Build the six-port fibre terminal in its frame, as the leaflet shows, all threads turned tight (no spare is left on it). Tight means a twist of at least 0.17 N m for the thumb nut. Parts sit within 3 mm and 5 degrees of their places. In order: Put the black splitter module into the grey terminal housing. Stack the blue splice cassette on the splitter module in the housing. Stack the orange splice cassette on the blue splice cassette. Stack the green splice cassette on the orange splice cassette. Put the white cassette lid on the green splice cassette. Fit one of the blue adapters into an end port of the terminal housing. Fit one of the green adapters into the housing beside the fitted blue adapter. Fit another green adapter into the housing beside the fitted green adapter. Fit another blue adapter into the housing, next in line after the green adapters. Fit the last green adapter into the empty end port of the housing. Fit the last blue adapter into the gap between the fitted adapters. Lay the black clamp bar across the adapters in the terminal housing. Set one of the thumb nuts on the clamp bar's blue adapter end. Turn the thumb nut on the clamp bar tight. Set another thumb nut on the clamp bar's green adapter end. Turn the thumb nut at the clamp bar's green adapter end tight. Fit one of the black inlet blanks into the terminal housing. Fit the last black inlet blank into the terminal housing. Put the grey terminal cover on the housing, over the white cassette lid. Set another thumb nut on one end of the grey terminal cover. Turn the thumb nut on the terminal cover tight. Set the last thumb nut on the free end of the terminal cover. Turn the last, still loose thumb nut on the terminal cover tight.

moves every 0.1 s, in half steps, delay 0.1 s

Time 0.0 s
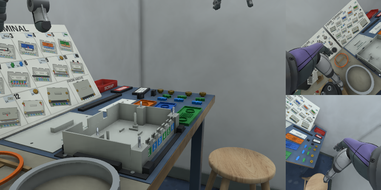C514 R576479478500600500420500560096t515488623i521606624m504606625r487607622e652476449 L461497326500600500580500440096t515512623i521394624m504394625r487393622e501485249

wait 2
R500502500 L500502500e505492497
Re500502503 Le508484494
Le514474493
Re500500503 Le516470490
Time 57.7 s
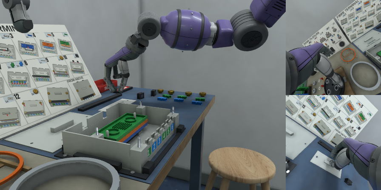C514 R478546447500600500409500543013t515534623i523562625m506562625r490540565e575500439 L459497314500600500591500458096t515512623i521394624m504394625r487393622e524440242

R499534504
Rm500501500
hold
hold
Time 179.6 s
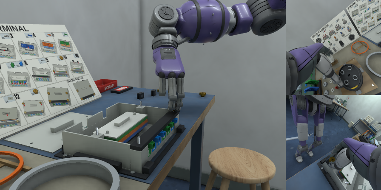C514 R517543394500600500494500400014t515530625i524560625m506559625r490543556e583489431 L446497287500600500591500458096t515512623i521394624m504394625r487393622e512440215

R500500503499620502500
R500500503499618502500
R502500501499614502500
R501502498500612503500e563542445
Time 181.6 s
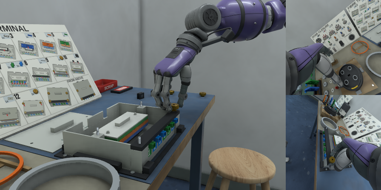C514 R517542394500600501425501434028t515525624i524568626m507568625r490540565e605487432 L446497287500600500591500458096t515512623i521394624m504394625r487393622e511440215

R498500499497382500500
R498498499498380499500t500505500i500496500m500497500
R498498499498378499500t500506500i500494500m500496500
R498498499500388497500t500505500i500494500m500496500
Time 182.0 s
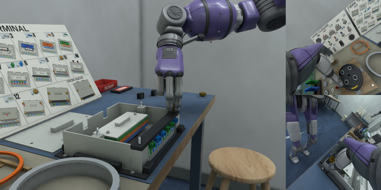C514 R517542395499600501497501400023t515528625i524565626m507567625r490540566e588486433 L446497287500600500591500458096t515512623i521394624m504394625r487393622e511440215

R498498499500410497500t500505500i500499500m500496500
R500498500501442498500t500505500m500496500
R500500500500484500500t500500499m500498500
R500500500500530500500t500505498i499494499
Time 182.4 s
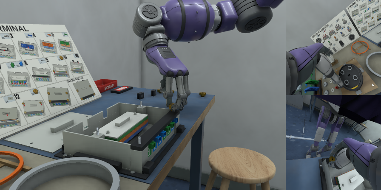C514 R517542394499600500549500413017t515532625i524564626m507563626r490540566e572487430 L446497287500600500591500458096t515512623i521394624m504394625r487393622e511440215

R500502500501574498500t500510497i499492498m500497498r500500498
R500500500500602500500t501513497i499492498m499495498r500500497
R500500500500616500500t502510497i499494498m499497498r500500497
R500500500499616502500t502511497m500496499r500500497
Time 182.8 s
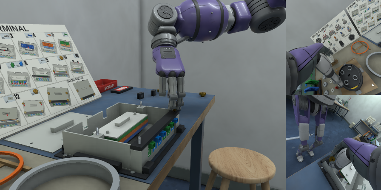C514 R517542395500600501497501400015t514532624i525562626m506562625r490540564e582487432 L446497287500600500591500458096t515512623i521394624m504394625r487393622e511440215

R498500499499618502500t502512497i498493498r500500497
R498500499499618502500m500496499r500500497
R500500497499614502500t502513496m500496498r500500497e578524465
R500500497499612502500r500501497e569558435
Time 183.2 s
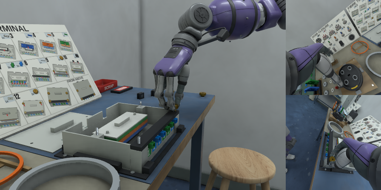C514 R517542395500600501425501434015t514532624i524562626m506562625r490540560e601485434 L447497287500600500591500458096t515512623i521394624m504394625r487393622e512440215

R500502497500616500500t503513496
R498500499502616501500
R497500500502620501500r500501499
R497500500500614500500t502509498i499495499m500497499
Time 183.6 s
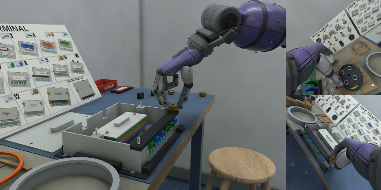C514 R517542394500600500400500508015t514532624i524562626m506562624r490541557e613499417 L447497287500600500591500458096t515512623i521394624m504394625r487393622e512440215

R497500500501594498500t500503500i500499500m500499500
R499500502501562498500t499500500i500501500m500501500r500499501
R500502500501518498500t500500499i500502500m500502500
R500502500501474498500t501500499i500502500m500503500
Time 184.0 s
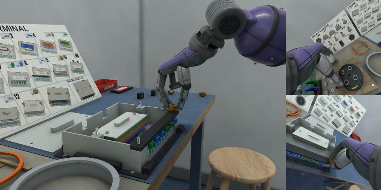C514 R517542395499600500421499561018t513530625i524563626m506562624r490541557e610512393 L446497287500600500591500458096t515512623i521394624m504394625r487393622e512440215

R498502499501430498500t501499499i500503500m500503500
R498502499501400498500t501495500i500505500m500505500r500500502
R500502500498384499500m500503500r500499505
R502500501498382499500t501497500r500499506
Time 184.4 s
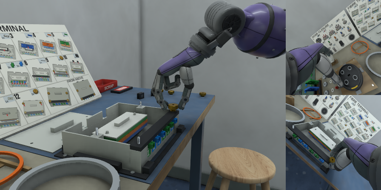C514 R517542394500600501401500513026t514526624i524567626m506567625r490541559e613505407 L446497287500600500591500458096t515512623i521394624m504394625r487393622e511440215

R502500501498382499500t501499500i499500500m500500501r500500505
R500500503498382499500e443428582
R500498503496384499500t500501500i500499499r500500502
R499498502496380499500
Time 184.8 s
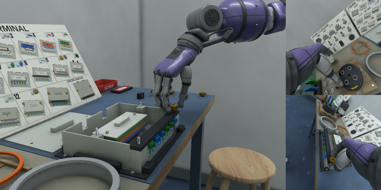C514 R517543394500600502423501436028t515525624i523568626m506568625r490540565e606488431 L446497287500600500591500458096t515512623i521394624m504394625r487393622e511440215

R500498500497380500500m500501500
R498498499498382499500t500503500i500497500m500496500
R498498499498382499500t500505500i500496500m500494500
R498498499498386499500i500496500
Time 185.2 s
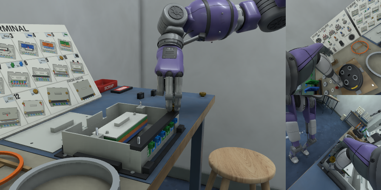C514 R517543395499600501494501400024t515527624i524566625m506566626r490540566e589487433 L446497287500600500591500458096t515512623i521394624m504394625r487393622e511440215

R500498497500406497500t500504500i500496500
R500498500500432497500t500504500i500501500m500500499
R502498501500464497500t499500500i499500500m500499499
Rt500504498i499498499m500496498r500500499
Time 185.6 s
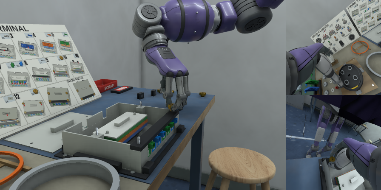C514 R517542394499600500551500414018t515531625i524564625m506564626r490540566e572487430 L446497287500600500591500458096t515512623i521394624m504394625r487393622e511440215

Rt500509497i499495499m500492498r500500497
Rt501512496i499494498m500492497
Rt500508498i500497499m500494498r500500497
R500500500500512500500r500500497
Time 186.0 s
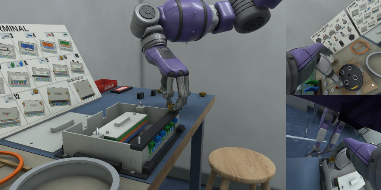C514 R517542394500600500553500415016t515531624i523562625m506562625r490540563e570487430 L446497287500600500591500458096t515512623i521394624m504394625r487393622e511440215

R500500500500530500500t500507498i500498500r500500497
R500500500502562501500r500500497
R500500500502594501500
R500500500500614500500t501508498r500501498
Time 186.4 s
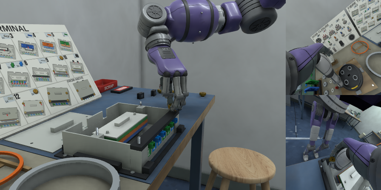C514 R517542394500600501526501403016t515531624i524562625m507562625r490540559e575488431 L446497287500600500591500458096t515512623i521394624m504394625r487393622e511440215

R500500500499620502500t501510498i499497499r500501498
R500502500499618502500t502511497i499496499m499493498
R500502500500616503500r500501499
R500500500500616503500
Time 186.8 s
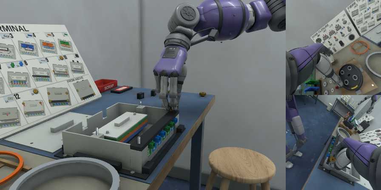C514 R517543394501600500446501416015t515531624i524562625m506562625r490541557e596486433 L446497287500600500591500458096t515512623i521394624m504394625r487393622e512440215

R501500498499614502500t501511497r500501499e568526465
R500502497499614502500m500494497r499501499
R498502499500614500500
R497500500502618501500
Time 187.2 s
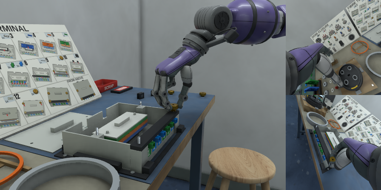C514 R517542394500600499402500480015t515531624i523561625m506561625r490542556e610491427 L446497287500600500591500458096t515512623i521394624m504394625r487393622e511440215

R499500502503620500500t502510497m500495498r500501500
R500500500503602500500t501505499i500499500m500498500
R500500500503578500500t499500500i500501500m500501500r500499500
R500500500501536498500t500499500i500501500m500501500r500499500
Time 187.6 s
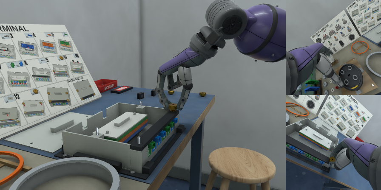C514 R517542394499600499415500553016t515531624i524562625m506562626r489543556e611509402 L446497287500600500591500458096t515512623i521394624m504394625r487393622e512440215

R500502500501492498500t500499500i500502500m500502500
R500502500501444498500t501498500i500502500m500502500
R500502500501408498500t500497500i500504500m500504500
R500500500500388500500
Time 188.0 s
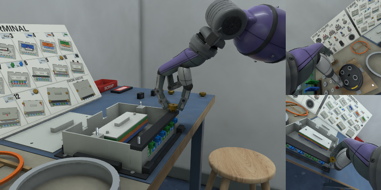C514 R517542394500600500408500539021t515528624i524564625m506564626r489542556e611509401 L446497287500600500591500458096t515512623i521394624m504394625r487393622e511440215

R500500500498384499500t500498500m500503500r500499504
R502500501498384499500i500501500r500499505
R500498503497386500500i500501500r500499505
R499498504497388500500r501499506
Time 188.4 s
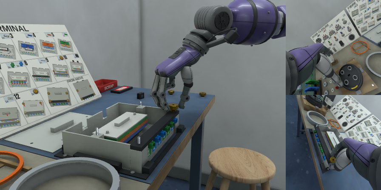C514 R517543394501600501408501461026t515526624i524567625m506568626r489541560e609491427 L446497287500600500591500458096t515512623i521394624m504394625r487393622e511440215

R499498504497388500500m501500500e432480527
R499498502497386500500r500500503
R500498497497382500500r500500502
R500500497498382499500t500505500i500495500m500494500
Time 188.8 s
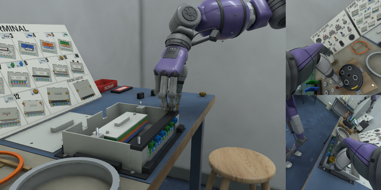C514 R517542395499600501463500407027t515526624i524568625m507568626r490540565e596484435 L446497287500600500591500458096t515512623i521394624m504394625r487393622e511440215

R500500497500382497500
R497498497500394497500t500505500i500495500m500494500
R498498499500414497500t500504500i500495500m500499499
R500498500500454500500t500501500i500499500m500498499
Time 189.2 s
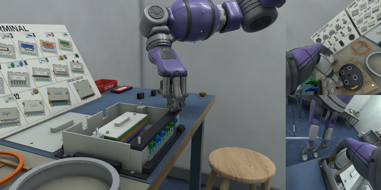C514 R517543394499600500537500407018t515530625i524563626m506563626r490540566e576487432 L446497287500600500591500458096t515512623i521394624m504394625r487393622e511440215

R502498501500498500500t500505498i499498499m500496498r500500499
R500500500500546500500t500510497i499496498m500494498r500500497
R500500500501584498500
R500500500500608500500r500500497
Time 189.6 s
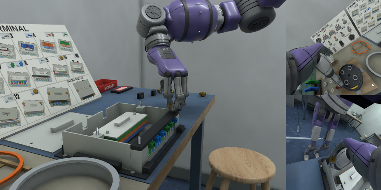C514 R517543394500600500530500405016t515531624i524562625m507562625r490540564e575487431 L446497287500600500591500458096t515512623i521394624m504394625r487393622e511440215

R500500500500618500500r500500497
R500500500499618502500t502510497m499494498r500500497
R500500500499616502500t502511497i499496499m499493498r500500497
R500498500499614502500t502512496m499493497r500500497e584498489
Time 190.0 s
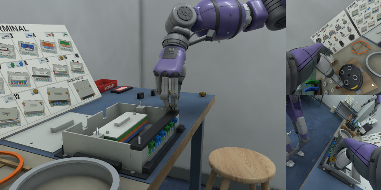C514 R517543395501600501452501412015t515531624i524562625m506562625r490540560e594486434 L446497287500600500591500458096t515512623i521394624m504394625r487393622e512440215

R500498497500612503500i499495499e575526466
R500500497502610501500r500501498
R498500496502614501500e548578410
R498498499502618501500
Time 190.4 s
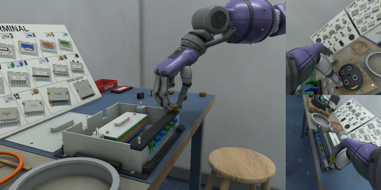C514 R517543394501600500404501472015t514532624i524561625m506561625r490541557e609489428 L446497287500600500591500458096t515512623i521394624m504394625r487393622e511440215

R499498502502620501500m500494498r500501499
R499498502502612501500t501507498i499497499m500497499
R500498500502588501500t500501500i500499500m500499500r500499500
R500498500503556500500t500499500i500501500m500501500r500499501
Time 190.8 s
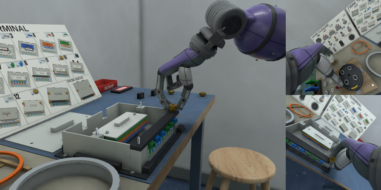C514 R517543394499600499412500548015t514531624i524561625m506561625r490542556e612508403 L446497287500600500591500458096t515512623i521394624m504394625r487393622e511440215

R500500500501510498500t500499500i500502500m500502500
R499500502501464498500t500498500i500502500
R499500502501422498500t500498500i500503500m500503500
R500500500501396498500t500497500i500503500m500503500
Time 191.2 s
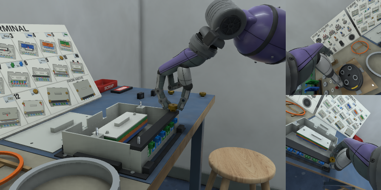C514 R517542394500600500411500546020t514528624i524564625m506563625r490541557e610510398 L446497287500600500591500458096t515512623i521394624m504394625r487393622e511440215

R503502500500384500500t500497500
R502500501497382500500t500499500i500502500m500502500r500500502
R500498503497384500500t501500500i500502500m500502500r500499505
R499498504497386500500t501500500r500499506
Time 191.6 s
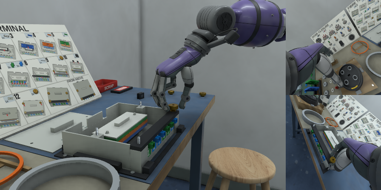C514 R517543394500600501405501468026t514526624i524567625m506567625r490541559e611493424 L446497287500600500591500458096t515512623i521394624m504394625r487393622e511440215

R500500503497388500500m501501500r500500505
R499498502497388500500r500500503e425496516
R498498499498386499500r500500502
R500498497498382499500t500503500i500497500m500496500
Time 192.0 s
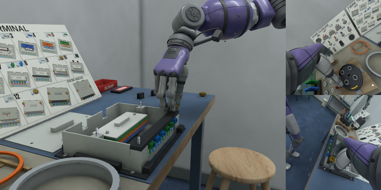C514 R517543395500600501455501410027t515526624i524568625m506568625r490540565e598484434 L446497287500600500591500458096t515512623i521394624m504394625r487393622e511440215

R500498497498382499500t500504500i500495500m500495500r500500501
R498500499498388499500t500504500i500495500m500495500
R498498499498408499500t500504500i500495500m500494500
R500498500500430497500t500503500i500495500m500499500
